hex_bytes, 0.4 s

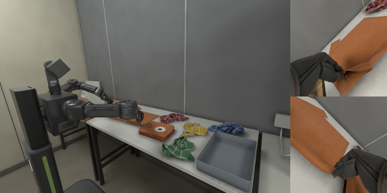R -87 493 1085, -2 100 -2, 61 3 79, 0, tips 13 30 105, 18 43 106, 4 43 106, -11 38 102, -23 40 91. L -366 432 1295, -2 100 -2, -67 -2 -74, 0, tips 12 -34 105, 19 -41 105, 3 -42 105, -10 -39 103, -23 -40 92. Base. Camera 547, -2 25 97, 100 6 0

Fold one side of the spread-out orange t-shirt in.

7ED8CA7C59C8809874FFF8008008008008008008008008008008008008008008007F05F073269181D73AFFF800800800800800800800800800800800800800800800800800800
